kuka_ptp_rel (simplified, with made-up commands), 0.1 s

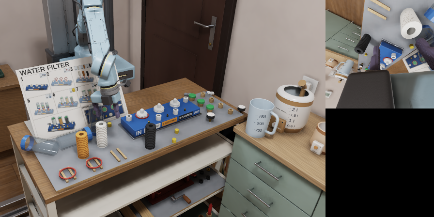R joints 20 47 3 82 -2 52 16, 663 -161 969, 17 13 -98, -80 -55 -22, 72. Torso joints 567. Base. Camera 1547 -616 1584, -69 52 -51, 58 81 5

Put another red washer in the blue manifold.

PTP_REL {A1 1.63, A2 1.89, A3 1.56, A4 -3.96, A5 -3.48, A6 2.47, A7 -8.28}
